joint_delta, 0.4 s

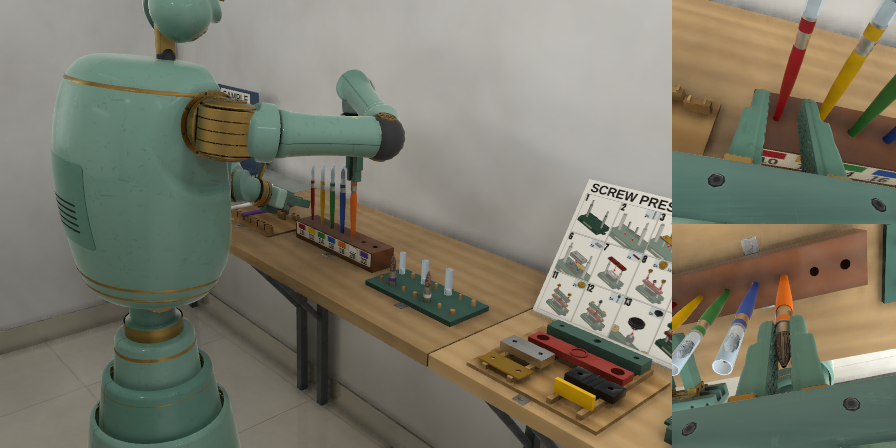R joints 89 18 -75 87 126 -127 -69, 509 -63 208, 0 0 -100, 1 -100 0, 11. L joints 78 28 -118 124 30 -121 -24, 472 106 107, 93 0 -36, 1 -100 0, 24. Torso joints 323. Base. Camera -523 -1304 647, 58 74 -33, 79 -62 1

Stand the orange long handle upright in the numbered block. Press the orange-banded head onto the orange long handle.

R492502500503491504498490 B500500500
